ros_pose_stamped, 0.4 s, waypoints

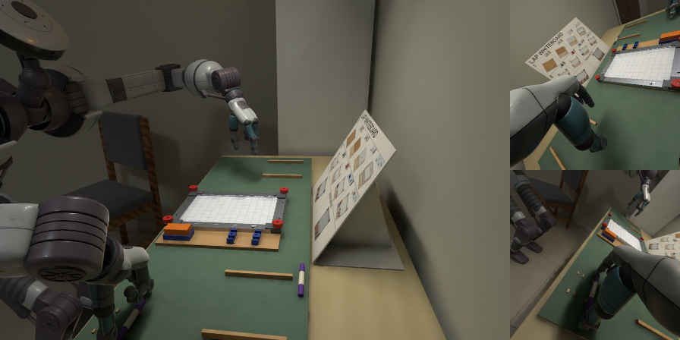R 624 -437 810, -1 0 -100, -1 100 0, 75, tips 21 -7 153, 21 123 155, 9 54 92. L 704 261 906, -1 0 -100, -77 64 0, 49, tips 21 -11 153, 22 -106 155, 9 -54 92. Base. Camera 933 -871 1242, -16 93 -34, 99 16 -4
right_pose: {position: {x: 0.6243, y: -0.4371, z: 0.8101}, orientation: {x: 0.005, y: -1.000, z: -0.001, w: 0.004}}
right_gripper: {position: 0.0751}
right_thumb: {thumb_x: 0.0209, thumb_y: -0.0072, thumb_z: 0.1531}
right_index: {index_x: 0.0211, index_y: 0.1227, index_z: 0.1549}
right_middle: {middle_x: 0.0086, middle_y: 0.0539, middle_z: 0.0924}
left_pose: {position: {x: 0.7036, y: 0.2614, z: 0.9061}, orientation: {x: 0.425, y: -0.905, z: 0.001, w: 0.003}}
left_gripper: {position: 0.0488}
left_thumb: {thumb_x: 0.0215, thumb_y: -0.0105, thumb_z: 0.1531}
left_index: {index_x: 0.0215, index_y: -0.1055, index_z: 0.1546}
left_middle: {middle_x: 0.0086, middle_y: -0.0541, middle_z: 0.0925}
base: {forward: 0.0000, left: 0.0000, turn_left: 0.000}

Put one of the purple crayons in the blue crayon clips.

right_pose: {position: {x: 0.6241, y: -0.4372, z: 0.8099}, orientation: {x: 0.005, y: -1.000, z: 0.000, w: 0.003}}
right_gripper: {position: 0.0670}
right_thumb: {thumb_x: 0.0209, thumb_y: -0.0012, thumb_z: 0.1531}
right_index: {index_x: 0.0211, index_y: 0.1187, index_z: 0.1549}
right_middle: {middle_x: 0.0086, middle_y: 0.0534, middle_z: 0.0917}
left_pose: {position: {x: 0.7037, y: 0.2613, z: 0.9062}, orientation: {x: 0.425, y: -0.905, z: 0.001, w: 0.003}}
left_thumb: {thumb_x: 0.0217, thumb_y: -0.0107, thumb_z: 0.1532}
left_index: {index_x: 0.0215, index_y: -0.1059, index_z: 0.1546}
